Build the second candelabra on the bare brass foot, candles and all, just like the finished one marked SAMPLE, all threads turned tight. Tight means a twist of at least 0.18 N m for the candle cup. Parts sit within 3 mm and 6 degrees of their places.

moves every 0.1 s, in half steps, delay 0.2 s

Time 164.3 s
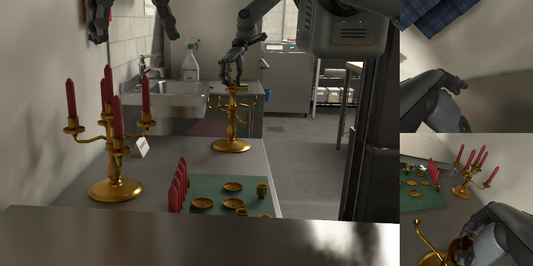C516 R532552592510598484419499441022t518527623i525564624m506568625r486543557e607443622 L478501390500600500585500552096t517513622i529394623m506393625r482393621e579491378

Rt500498500i500502500m500503500
Rt500493500i501507500m500505500r500499504
Rt499494500i501508500r500498506
Rr500498507
Ri500502500r500499505
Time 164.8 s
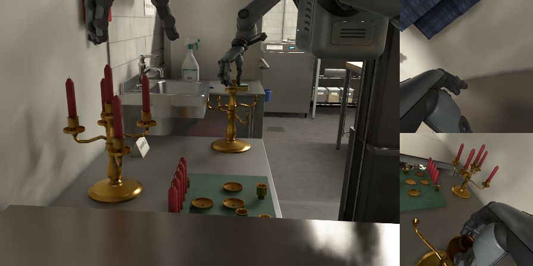C516 R531552593510598484419499441032t518523623i526570624m506573625r487542559e607443622 L478501390500600500585500552096t517513622i529394623m506393625r482393621e579491378

Rr500499504
hold
hold
R500488500t500499500
R499474498
R495460494501490502500
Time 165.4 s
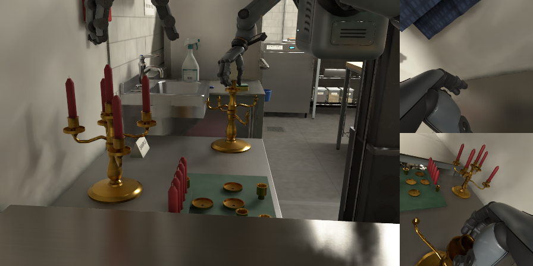C516 R532552593510598484420499441037t517520623i526574624m506574625r487540566e608443621 L478501390500600500585500552096t517513622i529394623m506393625r482393621e579491378

R489454485503478501500t500496500i500503500m500503499
R479460472503470501500t500491500i501509500m500509499
R471476456503466501500t500486501i501514501m500514500
R466490445501464502500t500489500i501511500
R467500438502462504500
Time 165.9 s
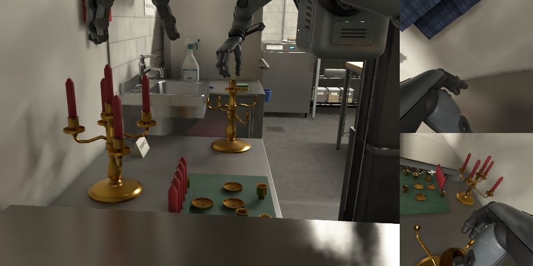C516 R529542589511599487429499430045t517516623i526578624m506578624r487540566e609443621 L478501390500600500585500552096t517513622i529394623m506393625r482393621e579491378

R468506431502462504500
R473508427502464504500t500499500
R476512425502464504500
R479518421502462504500
R481522421500462504500
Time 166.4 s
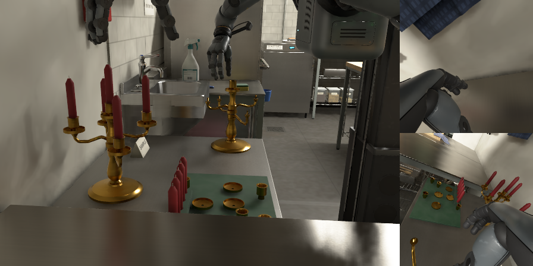C516 R520542570512599494460499408067t517505623i527589624m506589625r487540566e589452629 L478501390500600500585500552096t517513622i529394623m506393625r482393621e579491378

R486524421500464504500
R488526422501464506500
R494528419501464506500
R497532418500464504500e411550479
R500534419500464504500e408546468
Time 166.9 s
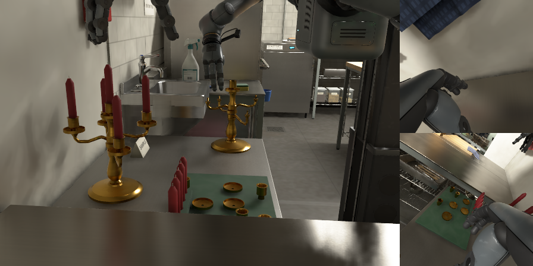C516 R516549549510600499495500400067t517505623i527589624m506589625r487540566e565467630 L478501390500600500585500552096t517513622i529394623m506393625r482393621e579491378

R502538418500462504500
R506540418500462504500
R511544418498464505500
R512546422498464505500
R517550422497462503500
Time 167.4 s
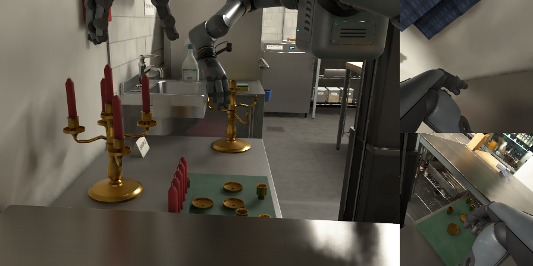C516 R516559526506600502530500405067t517505623i527589624m506589625r487540566e541481618 L478502390500600500585500552096t517513622i529394623m506393625r482393621e579491378

R519552423497464503500
R523560426497464503500e450548424
R523564430498464505500
R523572435496464506500
R523578439495464504500
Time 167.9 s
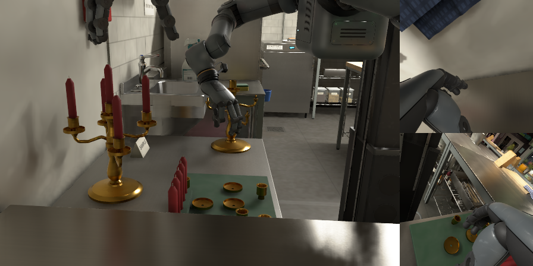C516 R521575505502600502561500421067t517505623i527589624m506589625r487540566e526496598 L478501390500600500585500552096t517513622i529394623m506393625r482393621e579491378

R519576456497470503500
R513570470499476503500
R507554486498484501500
R502536495498490501500
R503518501
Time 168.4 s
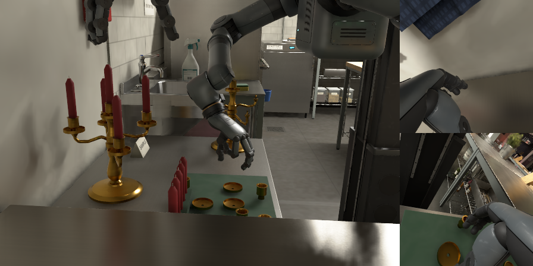C516 R525593493500600501580501440067t517505623i527589624m506589625r487540566e524507582 L478502390500600500585500552096t517513622i529394623m506393625r482393621e579491378

R501506502
hold
hold
R500506500e497498497
R500516500498500501500e499502494
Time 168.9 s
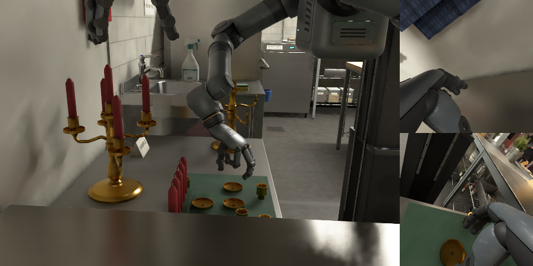C516 R526598492499600500582500443067t517505623i527589624m506589625r487540566e524510579 L478501390500600500585500552096t517513622i529394623m506393625r482393621e579491378

R499528498
R500536500
R500534500
R500530500t500502500i500498500
R500522500t500501500i500499500m500499500
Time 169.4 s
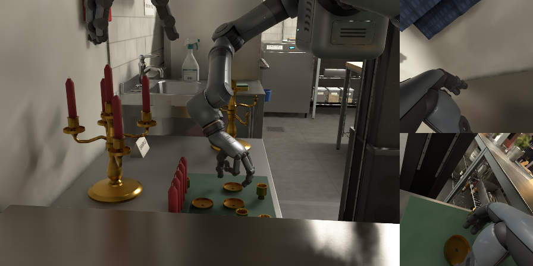C516 R525606492499600499582500443067t517505623i527589624m506589625r487540566e525513577 L478501390500600500585500552096t517513622i529394623m506393625r482393621e579491378

R501516502t500501500
hold
R500502500
Rt500503500i500496500m500497500
Rt500509500i499491500m500492500
